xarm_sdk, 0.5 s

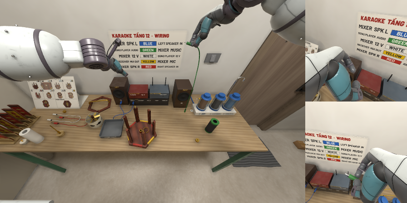R 663 -191 586, 7 41 -91, 98 -18 0, 0, tips 24 43 134, 27 68 137, 9 55 79. L 677 175 432, 36 -44 -82, -76 -65 1, 15, tips 24 -33 133, 26 -83 135, 9 -55 93. Base. Head 0 45. Camera 121 0 743, 71 0 -71, 0 -100 0
right.set_servo_cartesian([663.3, -190.7, 586.3, -179.9, -24.7, 79.8])
right.set_gripper_position(0)
right.move_thumb(23.9, 43.3, 134.0)
right.move_index(27.2, 68.2, 136.8)
right.move_middle(8.6, 55.4, 79.2)
left.set_servo_cartesian([677.3, 174.6, 431.9, 179.4, -34.6, -49.2])
left.set_gripper_position(106)
left.move_thumb(23.6, -33.5, 133.2)
left.move_index(25.5, -82.8, 135.4)
left.move_middle(8.9, -54.6, 92.9)
base.move(0.0, 0.0, 0.0)
head.move(-0.1, 44.9)

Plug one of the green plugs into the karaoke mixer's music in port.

right.set_servo_cartesian([663.3, -190.8, 586.5, -179.9, -24.7, 79.8])
right.move_thumb(28.1, 59.7, 124.9)
right.move_index(31.0, 52.5, 126.6)
right.move_middle(8.6, 55.4, 79.6)
left.move_thumb(23.9, -33.0, 132.7)
left.move_index(25.9, -82.6, 135.2)
left.move_middle(8.9, -54.7, 92.6)
